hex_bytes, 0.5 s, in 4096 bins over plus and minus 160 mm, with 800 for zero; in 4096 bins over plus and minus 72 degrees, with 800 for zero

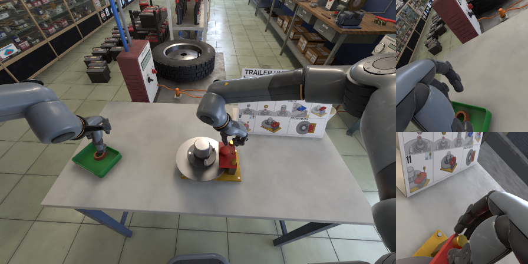R 134 517 401, -2 100 -1, 99 2 17, 25, tips 18 26 124, 25 67 125, 6 67 125, -13 40 66. L -320 444 350, 0 100 1, 29 1 -96, 29, tips 18 -16 108, 27 -78 109, 6 -44 75, -13 -40 66. Head -2 49. Camera 1481, 0 75 66, 100 0 0

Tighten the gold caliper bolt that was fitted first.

6E87C66778027FE73BC2B7E180C8018008008008008008008008008008037FF800800800801B2B800800800800800800800800800800800800800800
